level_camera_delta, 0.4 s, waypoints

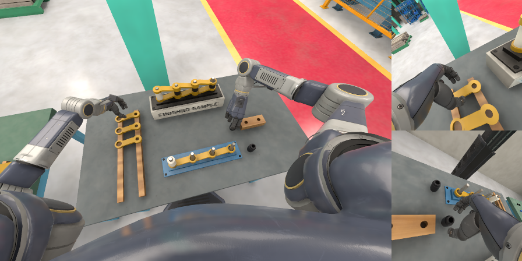R 189 587 359, 0 100 0, -28 0 -96, 48, tips 15 15 124, 23 78 125, 6 78 125, -10 41 66, -21 40 59. L -358 591 419, 24 97 5, 24 0 -97, 43, tips 15 -18 124, 23 -75 125, 6 -76 125, -10 -40 66, -21 -39 60. Base. Head -9 62. Camera 661, 0 88 47, 100 0 0

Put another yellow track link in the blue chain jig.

R501534499500500500499t500500500i500500500r500500500l500500500 L500500500500500500499t500500500i500500500m500500500r500500500l500500500 B500500500
